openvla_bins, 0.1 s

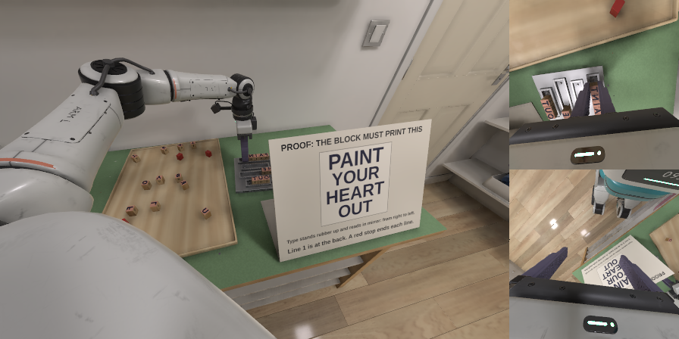R 273 22 104, 0 74 68, -83 -38 41, 128. L -38 -52 683, 1 73 68, -12 -67 73, 19. Base. Head 34 43. Camera 464, 0 -74 -68

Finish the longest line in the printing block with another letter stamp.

128 128 128 128 128 128 255 128 129 128 128 128 128 0 128 128 128 128 128
